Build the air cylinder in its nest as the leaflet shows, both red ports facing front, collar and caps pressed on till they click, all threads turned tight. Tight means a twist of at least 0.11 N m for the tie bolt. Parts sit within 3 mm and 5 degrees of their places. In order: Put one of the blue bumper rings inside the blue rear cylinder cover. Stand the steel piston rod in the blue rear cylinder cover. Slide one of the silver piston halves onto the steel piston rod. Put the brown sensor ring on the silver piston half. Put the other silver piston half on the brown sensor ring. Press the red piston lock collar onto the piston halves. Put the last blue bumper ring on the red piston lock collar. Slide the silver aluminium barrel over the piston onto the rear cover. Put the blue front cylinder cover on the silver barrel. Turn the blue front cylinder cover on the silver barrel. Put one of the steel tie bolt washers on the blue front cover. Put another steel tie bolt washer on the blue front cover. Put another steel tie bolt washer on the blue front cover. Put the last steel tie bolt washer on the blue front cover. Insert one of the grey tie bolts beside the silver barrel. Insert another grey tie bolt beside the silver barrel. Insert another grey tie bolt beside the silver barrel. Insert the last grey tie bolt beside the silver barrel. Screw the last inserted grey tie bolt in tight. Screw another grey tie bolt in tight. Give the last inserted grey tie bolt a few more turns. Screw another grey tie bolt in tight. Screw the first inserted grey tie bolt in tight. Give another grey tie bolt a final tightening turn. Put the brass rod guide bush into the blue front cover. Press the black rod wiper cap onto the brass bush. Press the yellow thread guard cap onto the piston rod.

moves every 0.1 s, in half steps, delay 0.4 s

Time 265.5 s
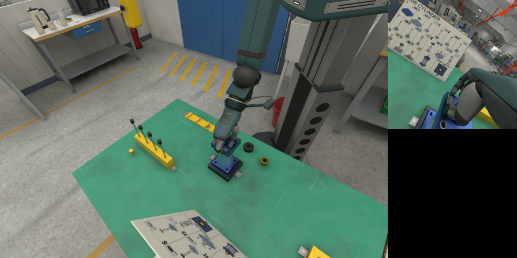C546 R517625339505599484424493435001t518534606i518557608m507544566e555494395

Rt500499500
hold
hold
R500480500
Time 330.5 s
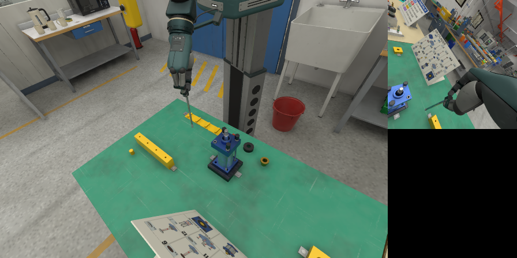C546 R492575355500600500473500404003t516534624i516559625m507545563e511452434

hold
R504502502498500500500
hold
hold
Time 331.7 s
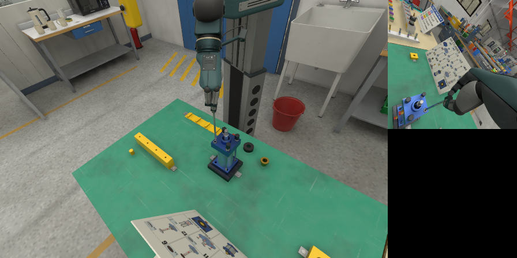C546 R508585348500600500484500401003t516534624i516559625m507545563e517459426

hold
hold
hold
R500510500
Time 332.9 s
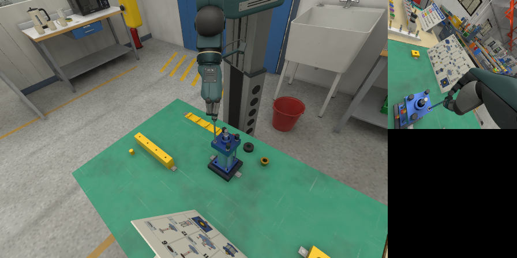C546 R508593348500600500484500401003t516534624i516559625m507545563e516466421

R500552502
R500538502
R500524502
R500516500t502506498i500495499
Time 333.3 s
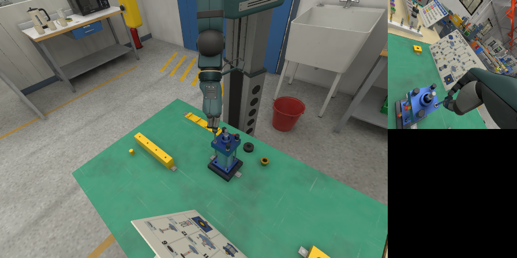C546 R508607348500600500484500401003t516534624i516559625m507545563e515475415

R500512500
R500506500
hold
R500500502
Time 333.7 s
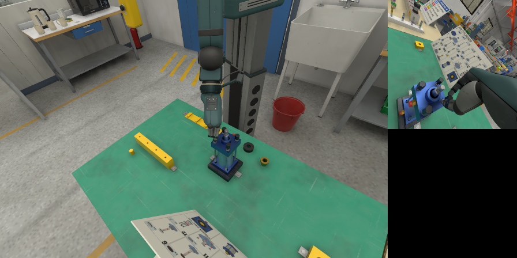C546 R508616348500600500484500401003t516534624i516559625m507545563e515483412

hold
hold
hold
Rt500502499i500497499
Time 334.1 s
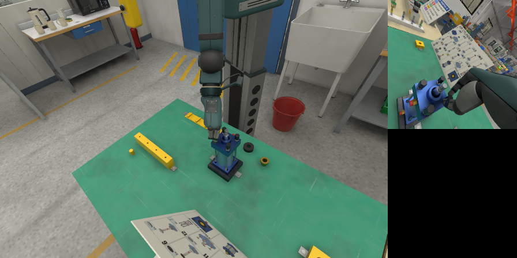C546 R508618348500600500484500401003t517535623i516560625m507545563e515484411

Rt500499500i500499500
R496500500t500498500i500502500
R494500498t500498500i500502500
hold
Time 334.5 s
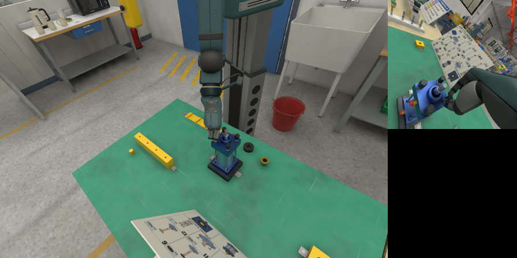C546 R508618348500600500484500401002t517535623i516560625m507545563e515484411

hold
R498500500
hold
hold
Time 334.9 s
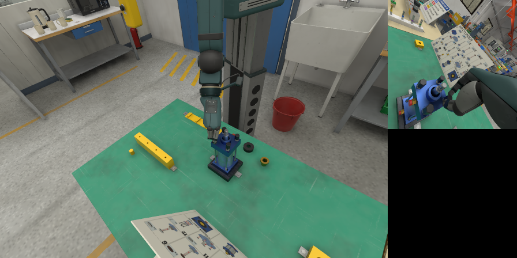C546 R508618347500600500484500401006t517533623i516562625m507545563e514484411

hold
Rt498497501i500496500m500499512
hold
Ri500495500
Ri500495500
hold
Rt500504499i501496498m500500499
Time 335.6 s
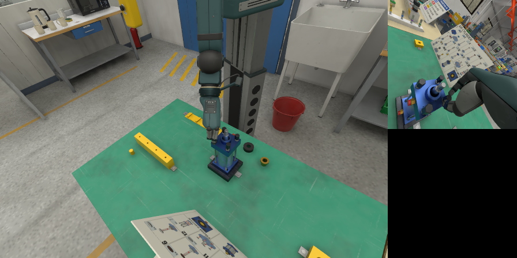C546 R507618347500600500484500401007t517532623i515562625m507544565e514485411

Rt500508498i501493497m500500497
hold
Rt500507499i501493498m500500497
Rm500500497
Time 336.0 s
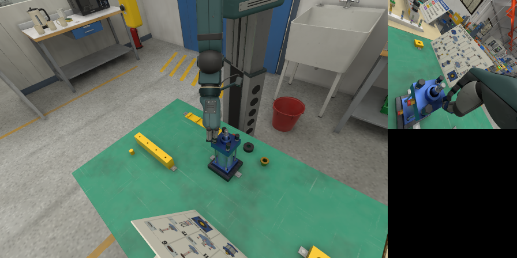C546 R507618347500600500484500401007t515529624i516558626m507544575e514485411

Rt500503499i501495498m500500497
Rt500501500i501496499m500500497
Rm500500497
hold
hold
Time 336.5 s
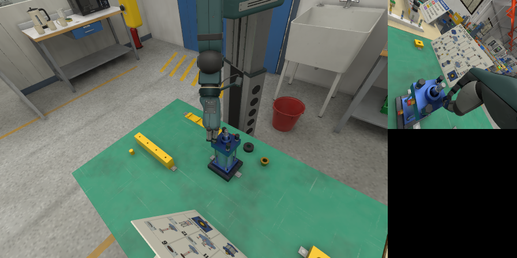C546 R507618347500600500484500401003t515533624i516558625m507544571e514485411

hold
hold
Rm500500501
hold
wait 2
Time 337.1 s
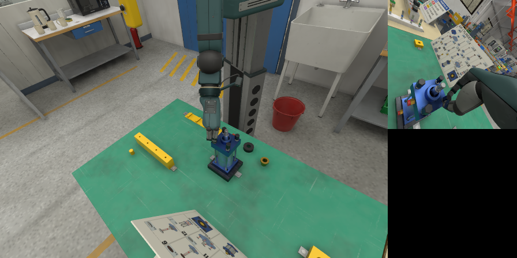C546 R507618347500600500484500401004t515532624i516558626m507544568e514485411

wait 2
Rt501504499i501497499m500500501
Rt500496500i500504500m500500502
Rt498495500i501505500m500500503
Rt494496500i505503500m500500503
Rt490501500i510499500m500500503
Rt488505500i511495500
Rt492507500i508493500m500500502
Rt498508500i501493499
Rt505509499i496491498m500501502
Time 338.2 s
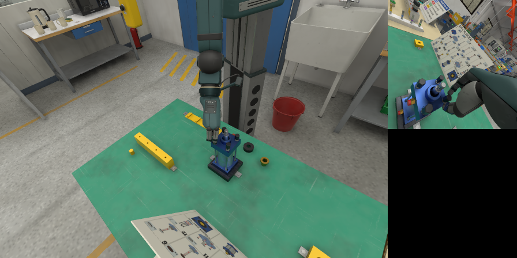C546 R507618347500600500484500401010t512528624i519562626m507544571e514485411

Rt508509499i494490497
Rt508505500i496494499
Rt507503500
Rt507503499i496495498
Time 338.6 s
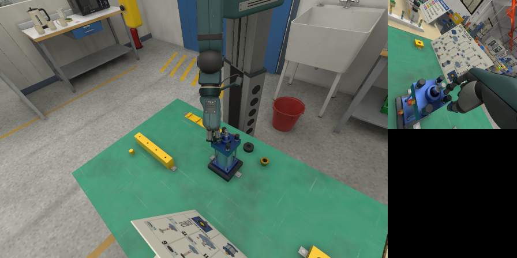C546 R507618347500600500484500401000t503535624i528555625m507544573e514485411

Rt508504499i496495497
Rt508504498i495495497
Rt509505498i495494497
Rt509506498m500500501
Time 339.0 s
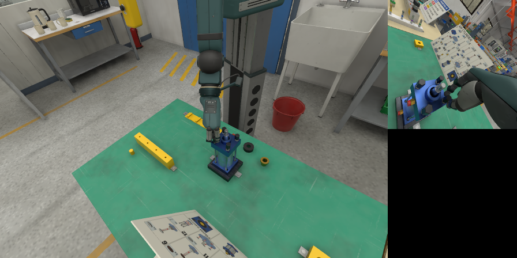C546 R507618347500600500484500401000t507537625i525554626m507545574e514484411

Rt509507498i497492497
hold
Rt503498500i498502500
Rt502495500i499505500
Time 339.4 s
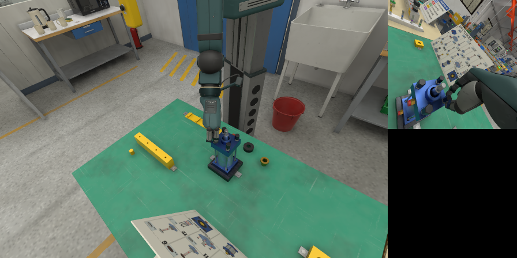C546 R507618347500600500484500401002t511534624i519557626m507545575e514485411

Rt500494500i499505500
Rt497496500i503503500
Rt491500500i508500500
Rt487504500i512496500
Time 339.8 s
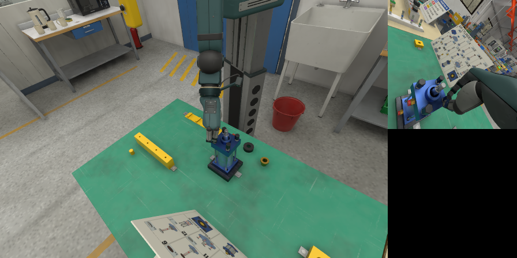C546 R507618347500600500484500401004t516533625i516558626m507545575e514485411

Rt488506500i511494500
Rt495507499i505493499
Rt503509499i498491498
Rt507510499i494490498
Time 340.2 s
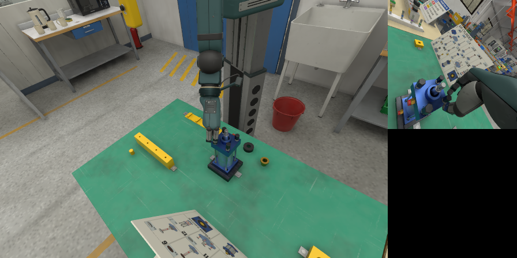C546 R507618347500600500484500401010t511528625i521562626m507545575e514485411

Rt509506500
hold
Rt507503499i496495497
Rt507504499i496495497
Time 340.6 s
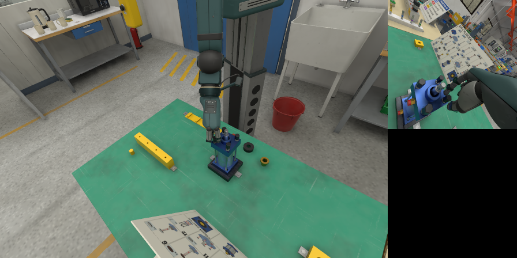C546 R507618347500600500484500401000t505537624i527553625m507545575e514485411

Rt508504498i495495497
Rt508505498i495494497
Rt509506498
Rt508507498i496493497
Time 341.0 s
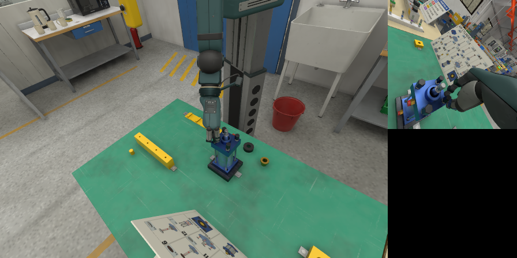C546 R507618347500600500484500401000t508536625i524554626m507545575e514484411

Rt508508497
Rt504498500i498501500
Rt502496500i499503500
Rt501494500i500505500
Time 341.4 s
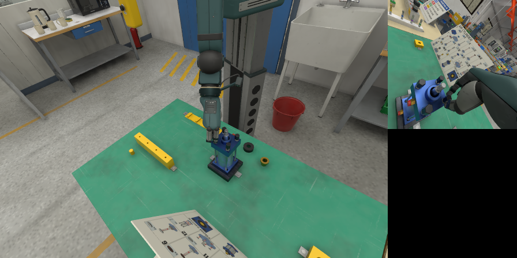C546 R507618347500600500484500401002t512534624i519557626m507545575e514485411

Rt498495500i501504500
Rt493498500i506502500
Rt488503500i510497500
Rt487506500i512494500
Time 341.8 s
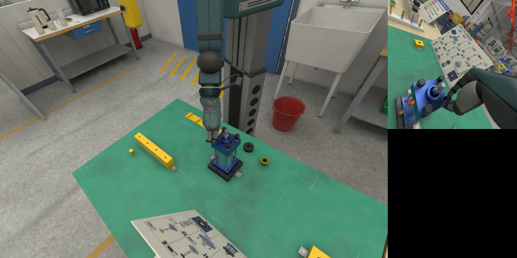C546 R507618347500600500484500401007t516531624i516560626m507545575e514485411

Rt492507500i507493500
Rt500508500i501492499
Rt506510499i495490498
Rt508510499i494490497
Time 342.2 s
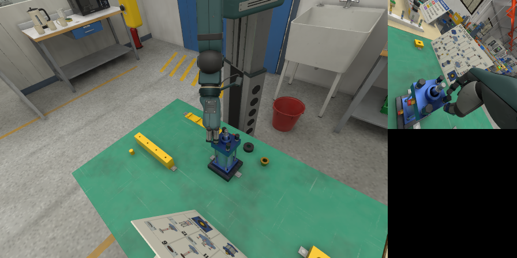C546 R507618347500600500484500401009t508529625i523561626m507545575e514485411

Rt507504499i496494498
Rt507503500i497495498
Rt508503499i497495498
Ri496495497
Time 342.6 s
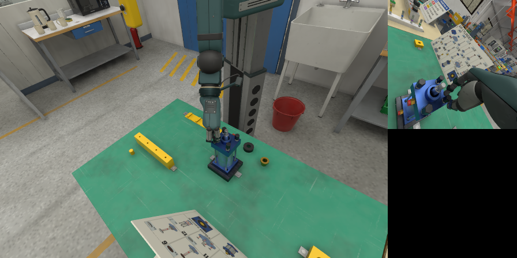C546 R507618347500600500484500401000t506538624i526553626m507545575e514485411

Rt508504498i495494497
Rt509505498i495494497
Rt509506498i496493497
Rt508507498i497492497
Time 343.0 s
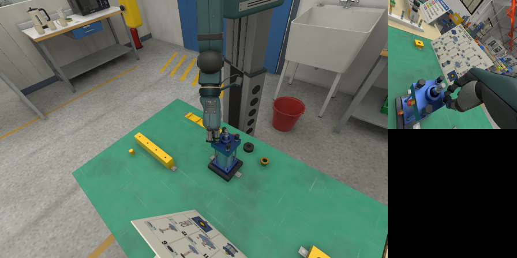C546 R507618347500600500484500401000t508536625i524554626m507545575e514485411

Rt507508497
Rt503497500i498502500
Rt502494500i499505500
Rt500494500i500505500
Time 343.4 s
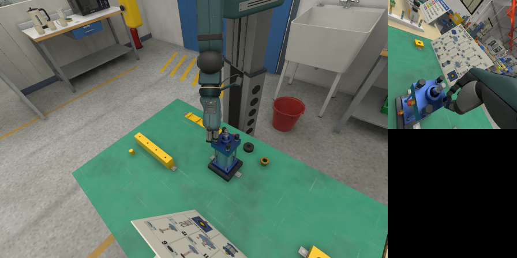C546 R507618347500600500484500401003t513533625i518557626m507545575e514485411

Rt495496500i504503500
Rt489501500i509499500
Rt486505500i512495500
Rt490507500i510493500
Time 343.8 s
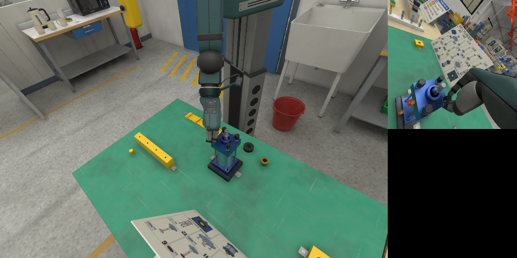C546 R507618347500600500484500401006t517531624i516559626m507545575e514485411

Rt497508499i504493499
Rt504509499i497491498
Rt508510499i494490497
Rt508506500i495493498
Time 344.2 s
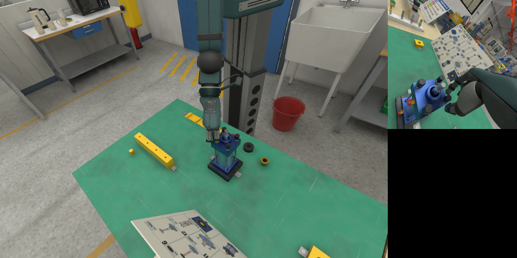C546 R507618347500600500484500401007t505530625i526559626m507545575e514485411

Ri496495498
Rt507503499
Rt508504499i496495498
Rt508504498i495495497
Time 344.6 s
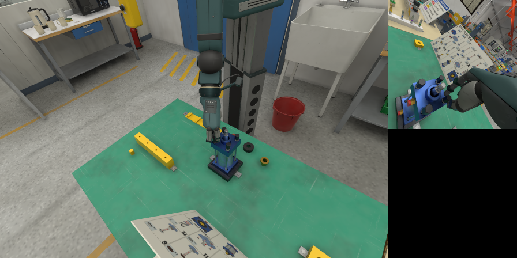C546 R507618347500600500484500401000t506538624i526553625m507545575e514485411

Rt509505498i495494497
Rt509506498i496493497
Rt508507498i497492497
Rt507508497
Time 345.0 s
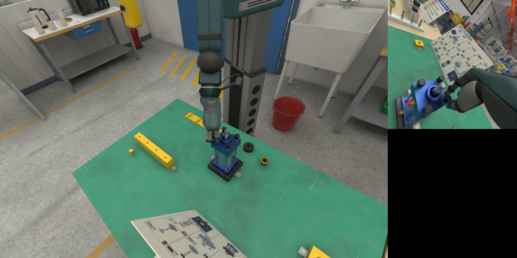C546 R507618347500600500484500401000t508536624i523555626m507545575e514485411

Rt503498500i498501500
Rt502495500i499504500
Rt501494500i499505500
Rt498496500i502504500
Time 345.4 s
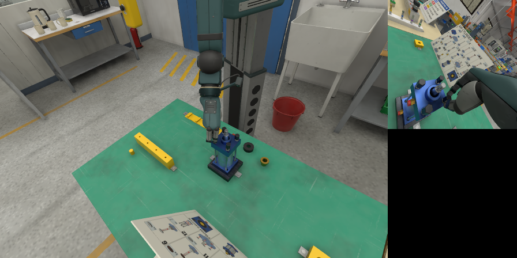C546 R507618347500600500484500401003t514533625i517557626m507545575e514485411

Rt492499500i507501500
Rt488504500i512497500
Rt487506500i511494500
Rt493507500i506493500
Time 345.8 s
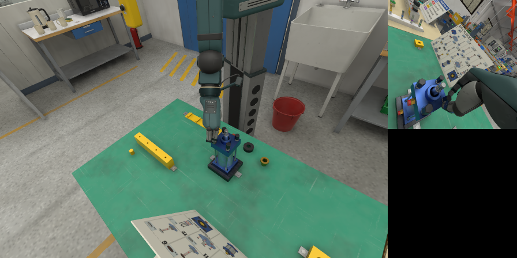C546 R507618347500600500484500401010t516528624i516561626m507545575e514485411

Rt501508500i499492499
Rt507510499i495490497
Rt508509499i494490497
Rt507504499i496494498
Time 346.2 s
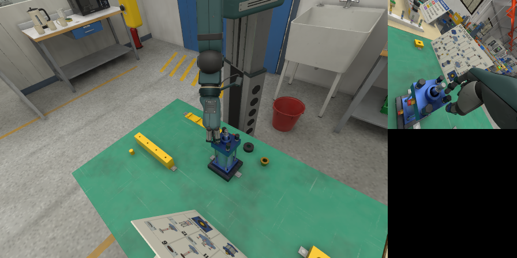C546 R507618347500600500484500401006t503531625i528558626m507545575e514485411

Rt507503499
Rt508503499i497495498
Ri496495497
Rt509505498i495495497
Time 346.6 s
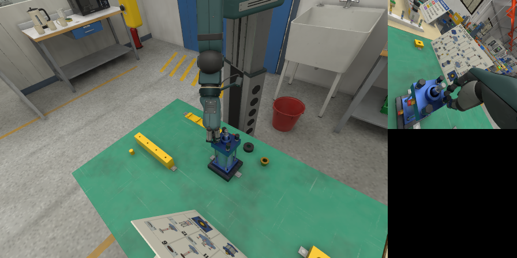C546 R507618347500600500484500401000t506538624i525553626m507545575e514485411

Ri495494497
Rt509506498i496493497
Ri497492497
hold
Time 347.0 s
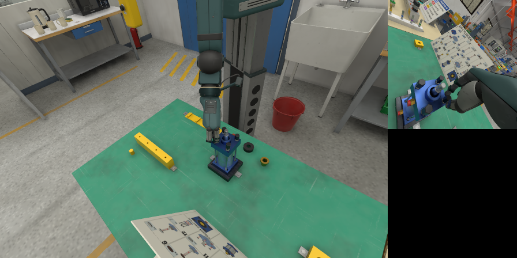C546 R507618347500600500484500401000t509535624i523555626m507545575e514485411

Rt502497500i498503500
Rt502494500i499505500
Rt500494500i501505500
Rt494497500i505503500
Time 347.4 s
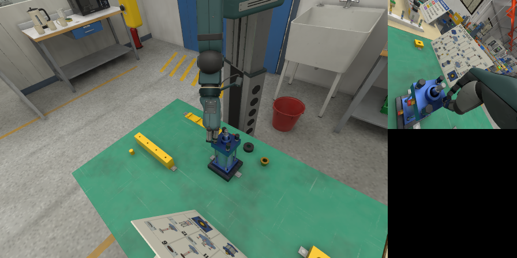C546 R507618347500600500484500401003t514533625i517557626m507545575e514485411

R500500500t489502500i510499500
Rt487506500i512495500
Rt491507500i508493500
Rt498508499i502492499
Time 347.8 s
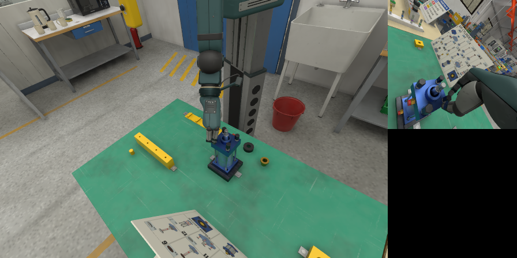C546 R507618347500600500484500401010t516528625i516561626m507545575e514485411

Rt505509499i496491498
Rt508509498i494490497
Rt508505500i496494499
Ri497495498
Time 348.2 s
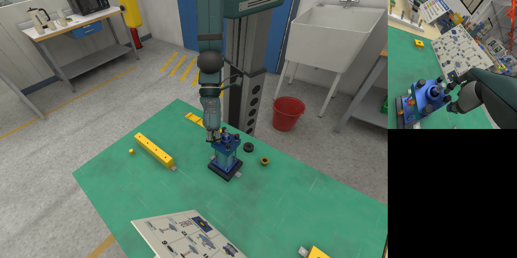C546 R507618347500600500484500401003t503533625i528557626m507545575e514485411

Rt508503500i497495498
Rt508504498i496495497
Rt508504498i495495497
Rt509505498i495494497
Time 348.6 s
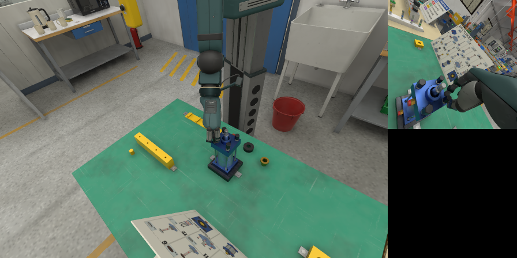C546 R507618347500600500484500401000t506537624i525553626m507545575e514485411

Rt509506498i496493497
Ri497493498
Rt507508497
Rt503498500i498502500
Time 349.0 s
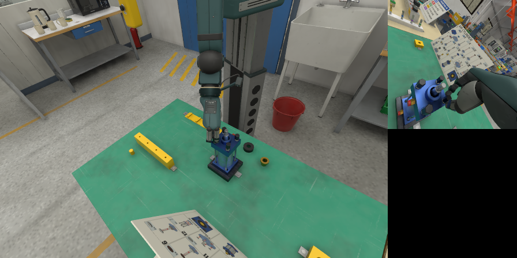C546 R507618347500600500484500401001t509535624i521556626m507545575e514485411

Rt502495500i499504500
Rt500494500i499505499
Rt496496500i503503500
Rt491500500i508500500
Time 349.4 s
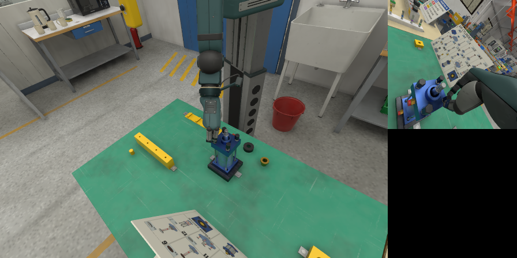C546 R507618347500600500484500401003t515533624i516558626m507545575e514485411

Rt488504500i512496500
Rt489506500i511494500
Rt495507500i505493500
Rt502509500i498492499
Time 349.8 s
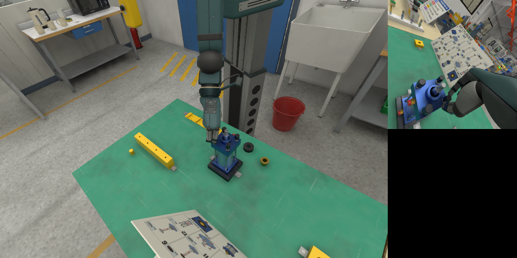C546 R507618347500600500484500401011t514528624i517562626m507545575e514485411

Rt507510499i494490497
Rt509506500
Rt507504499
Rt507503499i497495498
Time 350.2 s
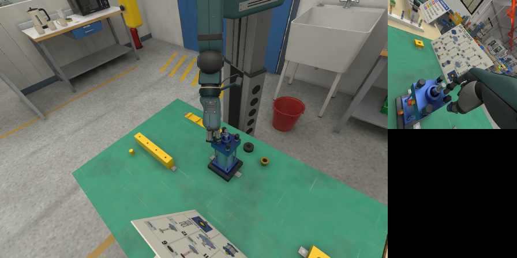C546 R507618347500600500484500401003t503533625i529557626m507545575e514485411

Rt507504499i496495498
Rt508504498i495495497
Rt509505498i495494497
Rt509506498i495494497
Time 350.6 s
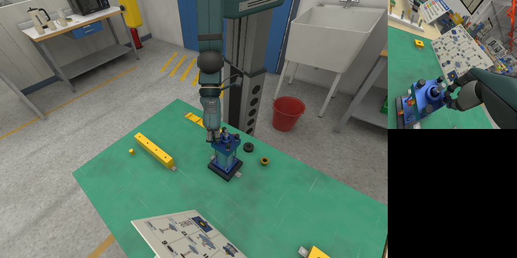C546 R507618347500600500484500401000t507537625i525553625m507545575e514485411

Rt508507498
Rt508508497
Rt504498500i498501500
Rt502496500i498503500
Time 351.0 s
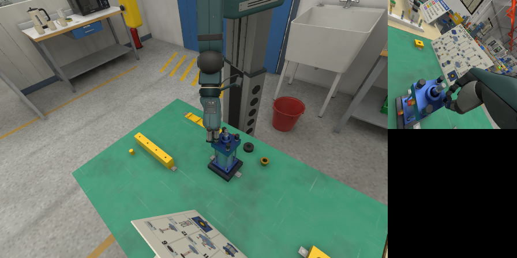C546 R507618347500600500484500401002t510534624i520556626m507545575e514485411

Rt501494500i499505500
Rt498496500i501504500
Rt493498500i506502500
Rt489503500i511498500
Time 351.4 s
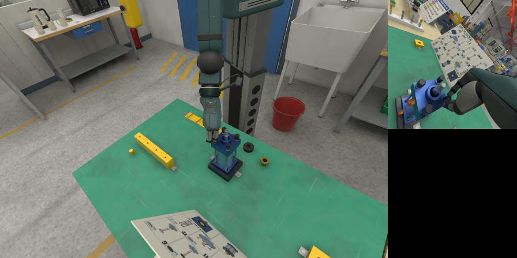C546 R507618347500600500484500401005t516532624i516558626m507545575e514485411

Rt488506500i512494500
Rt492507500i507493500
Rt499508500i500492499
Rt506509499i496490498
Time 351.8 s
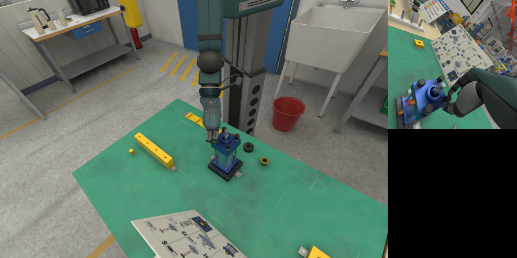C546 R507618347500600500484500401011t512528625i519562626m507545575e514485411

Rt508509498i495490497
Rt508504499i496494498
Ri496495498
Rt507503500i496495498
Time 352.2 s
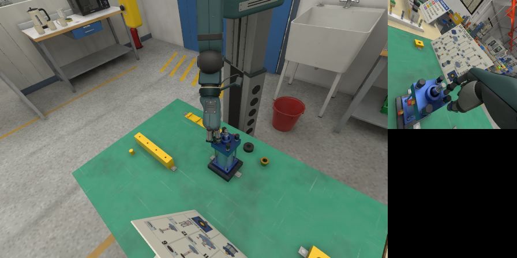C546 R507618347500600500484500401000t504535625i527554625m507545575e514485411

Rt508504499i496495497
Rt508505498i495495497
Rt509505498i495494497
Rt509506498i496493497
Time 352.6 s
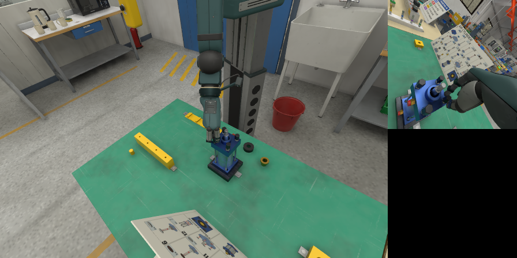C546 R507618347500600500484500401000t507537624i525553626m507545575e514485411

Ri497492497
Rt507508497
Rt503497500i499502500
Rt501494500i499505500
